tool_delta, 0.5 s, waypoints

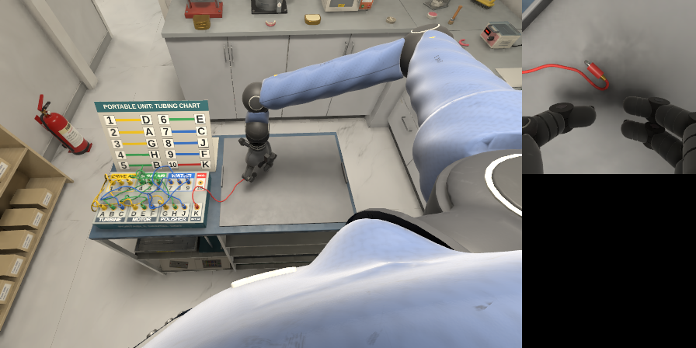R -10 851 528, 1 100 0, 65 0 76, 29, tips 0 -26 158, 15 25 160, -15 25 160. Base. Head -25 58. Camera 905, 0 85 52, 100 0 0

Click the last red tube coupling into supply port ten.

R502503500500501572493t500504499i500496498m500496499 B500500501 E501500
